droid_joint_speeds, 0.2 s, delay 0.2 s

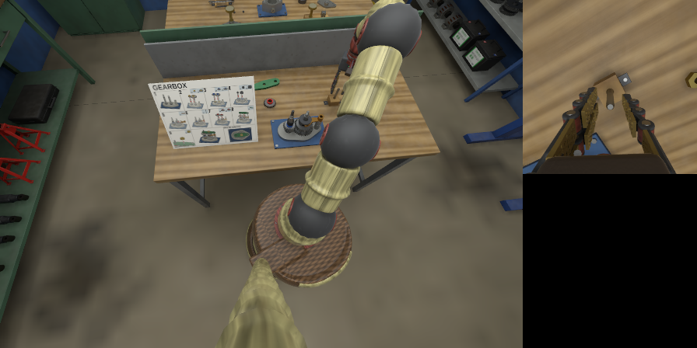R joints 49 37 20 68 0 55 -1, 498 -539 95, 0 0 -100, -75 -67 0, 39. Torso joints 196. Camera 26 158 842, 31 -17 -93, -47 -88 0

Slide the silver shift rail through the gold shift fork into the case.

[0.00, 0.00, 0.00, 0.00, 0.00, 0.00, 0.00, 0.71, 0.000]
